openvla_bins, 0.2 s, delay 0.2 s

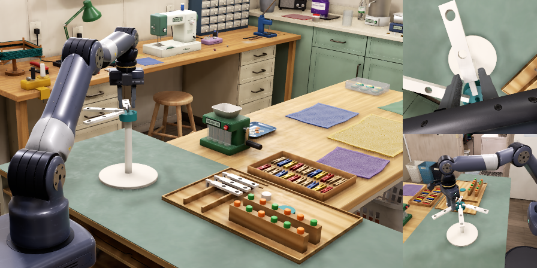R -249 -99 2034, -2 94 35, 98 -4 18, 30. Base. Camera 869, 4 -94 -35

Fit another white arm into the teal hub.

128 122 126 128 128 128 78 128 128 128
